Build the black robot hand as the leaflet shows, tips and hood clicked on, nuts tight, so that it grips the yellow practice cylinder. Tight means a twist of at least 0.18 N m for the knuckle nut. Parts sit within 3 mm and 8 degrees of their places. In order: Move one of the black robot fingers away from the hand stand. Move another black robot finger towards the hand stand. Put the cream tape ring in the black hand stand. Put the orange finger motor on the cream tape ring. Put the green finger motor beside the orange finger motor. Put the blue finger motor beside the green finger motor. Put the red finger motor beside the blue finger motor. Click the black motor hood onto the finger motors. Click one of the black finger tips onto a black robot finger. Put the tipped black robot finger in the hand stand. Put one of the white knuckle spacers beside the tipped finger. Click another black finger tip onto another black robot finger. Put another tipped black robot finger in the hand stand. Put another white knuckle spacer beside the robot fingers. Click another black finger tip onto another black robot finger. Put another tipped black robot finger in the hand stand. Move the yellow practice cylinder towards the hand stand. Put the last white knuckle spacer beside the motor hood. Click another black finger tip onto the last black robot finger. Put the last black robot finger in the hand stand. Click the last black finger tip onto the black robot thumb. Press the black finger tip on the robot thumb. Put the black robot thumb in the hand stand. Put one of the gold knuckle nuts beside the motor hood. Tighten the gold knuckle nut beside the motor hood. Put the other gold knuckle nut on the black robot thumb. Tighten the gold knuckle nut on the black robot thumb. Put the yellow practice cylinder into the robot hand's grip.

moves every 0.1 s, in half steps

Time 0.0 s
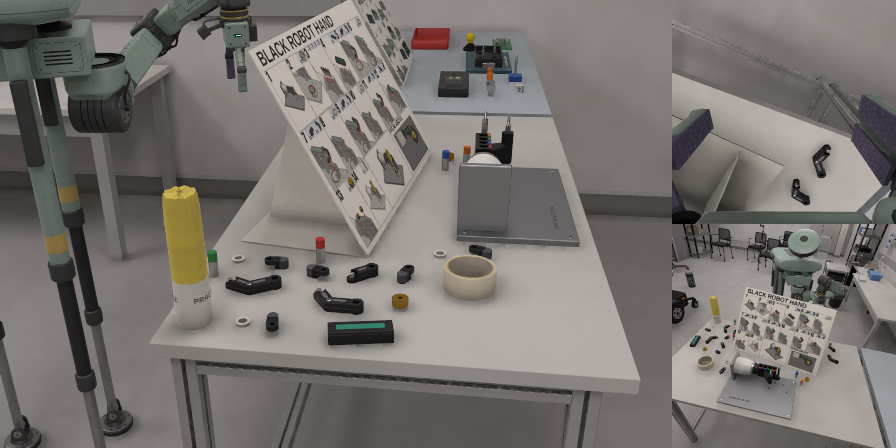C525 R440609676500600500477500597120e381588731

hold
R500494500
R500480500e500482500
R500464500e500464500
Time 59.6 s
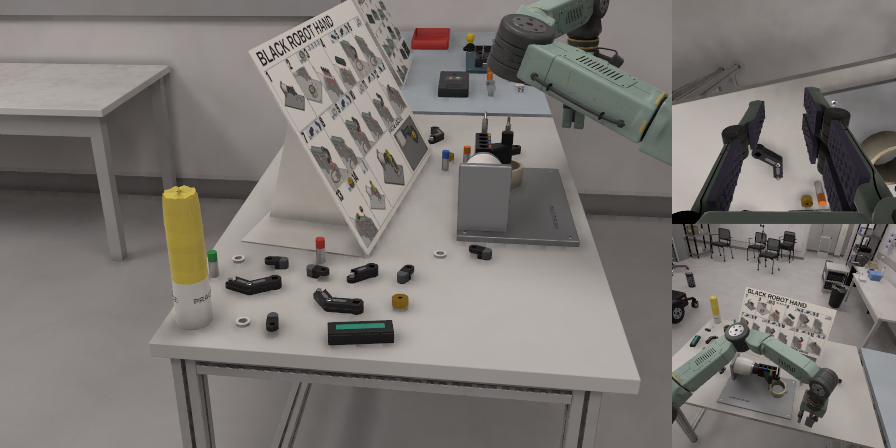C525 R629623646500600500464500407036e576569570

R610498561502488501500
R600498555500490500500
R586500547501492498500
R561500535503494499500
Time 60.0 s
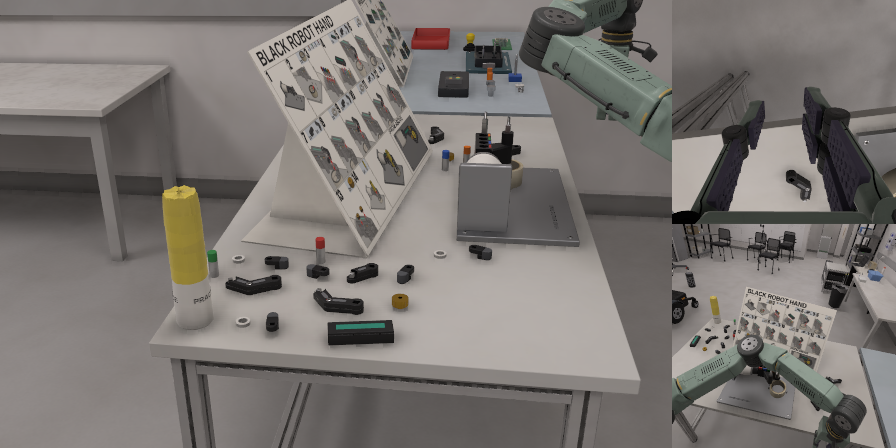C525 R650623657500600499471499404036e593569586

R535500520
R516500509
hold
hold
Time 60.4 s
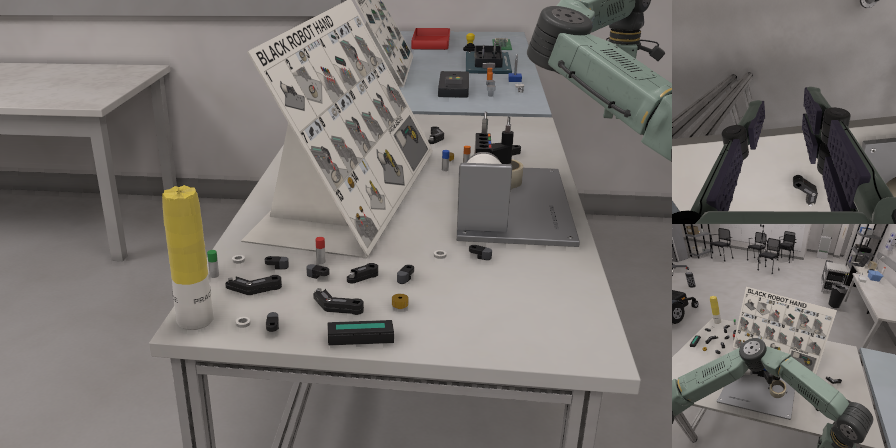C525 R653623659500600500472500404036e597569588

hold
B500500501
B504499509
B511497523
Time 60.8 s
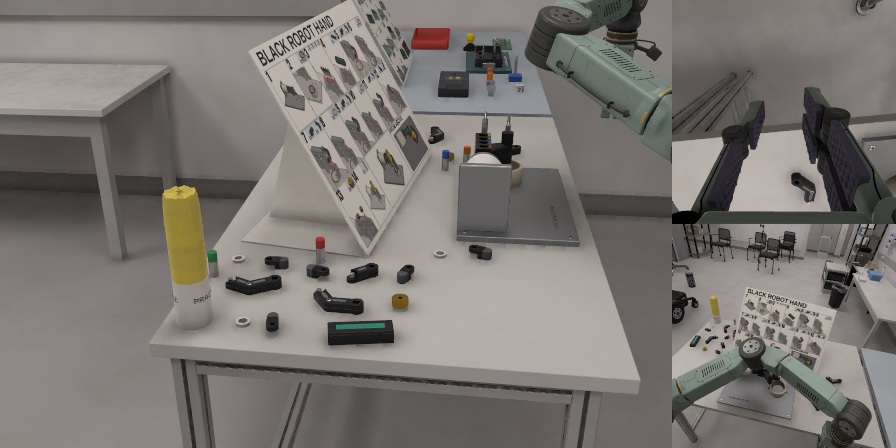C525 R651623659500600500473500404036e596569588

B519495539
B525494552
B529494562
B531494566
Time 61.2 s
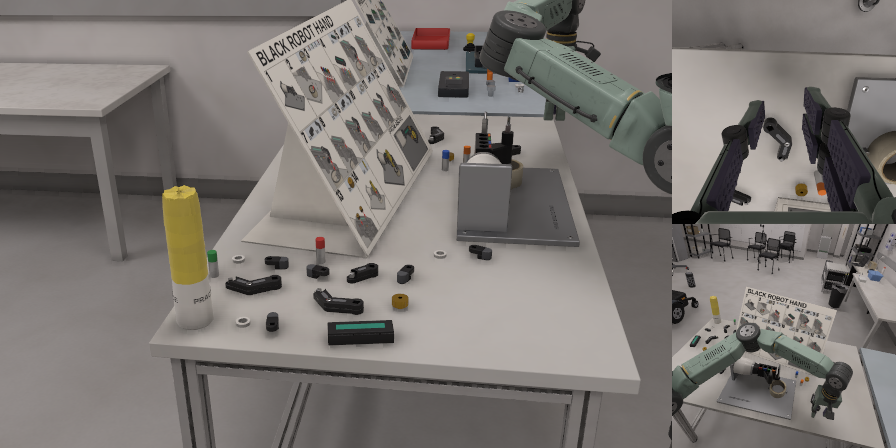C525 R613623658500600500490500401036e574569580

B531493565
B529493561
B524494551
B518496538
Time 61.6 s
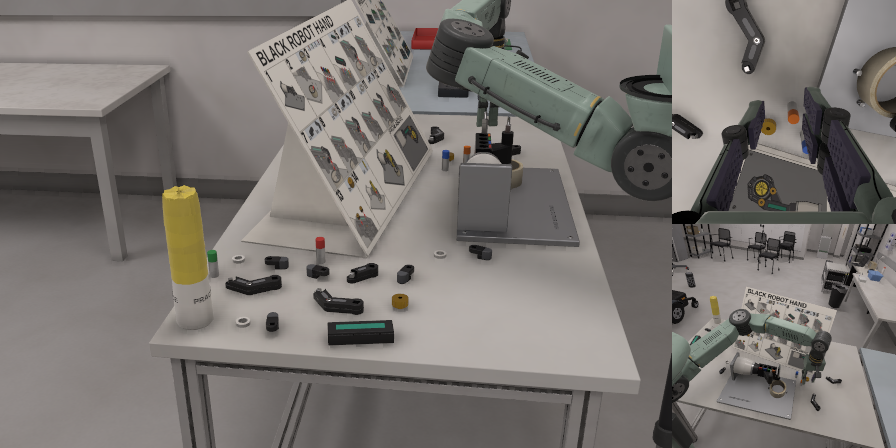C525 R578623651500600500505500400036e549569566

B510498522
hold
hold
hold
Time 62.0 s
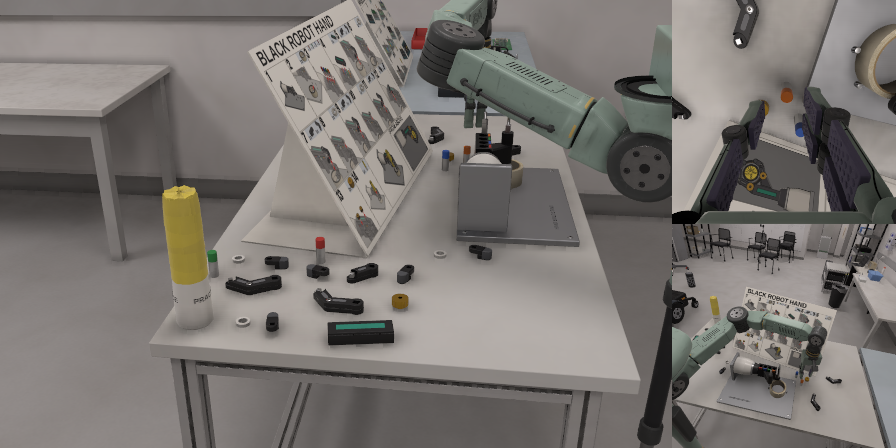C525 R571623648500600500509500400036e545569562

hold
hold
hold
R498508499
R495520497
